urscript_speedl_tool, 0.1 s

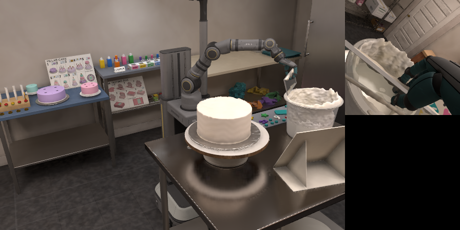R 624 597 1714, 12 99 -12, 76 -17 -63, 0, tips 9 26 105, 18 37 100, 3 40 101. Base. Camera 895, -2 42 91, 100 4 0

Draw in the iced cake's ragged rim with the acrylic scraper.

speedl(in_tool([-0.004, 0.010, -0.005, 0.00, 0.00, 0.00]), a=5)
rq_move(255)
set_thumb([0.000, 0.000, 0.000])
set_index([0.000, 0.000, 0.000])
set_middle([0.000, 0.000, 0.000])
set_base([0.000, 0.000, 0.00])
